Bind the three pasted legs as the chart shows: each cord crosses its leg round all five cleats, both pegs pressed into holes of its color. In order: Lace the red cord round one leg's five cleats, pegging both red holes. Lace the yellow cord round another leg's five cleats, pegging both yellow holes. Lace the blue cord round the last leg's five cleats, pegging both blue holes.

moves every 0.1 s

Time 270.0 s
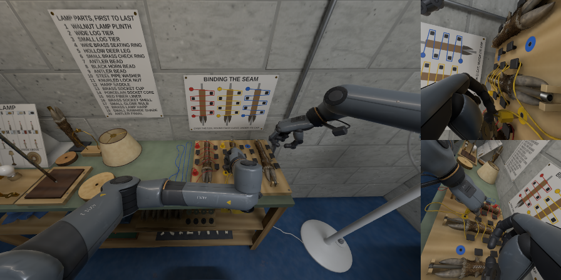C540 R569587345500600500410500544004t518532607i525560609m506544575r487540567e622523255 L518611345449576540453514413000t516460608i524450609m506455563r486457556e442587295 E500540

hold
hold
hold
hold
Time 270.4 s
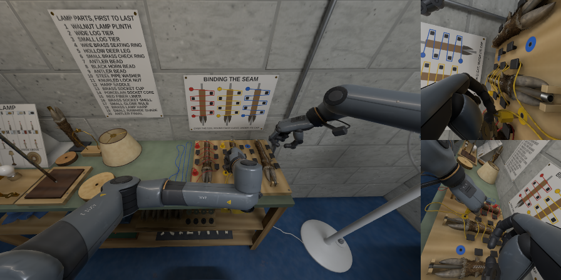C540 R569588345500600500410500544004t518532607i525560609m506544575r487540567e622523255 L518611346449576540453514413000t516460608i524450609m506455563r486457556e442587295 E500540

R501500500 L501502499
L501504499
L501504500
L500503501
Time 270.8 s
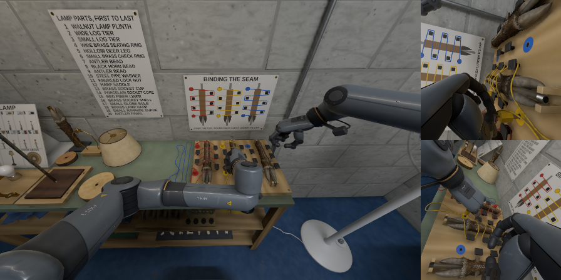C540 R569588345500600500410500544004t518532607i525560609m506544575r487540567e622523255 L519612345449576540453514413000t516460608i524450609m506455563r486457556e442588295 E500540

R499499500 L498503502
L497502502
L498502502
L499501502e499497502
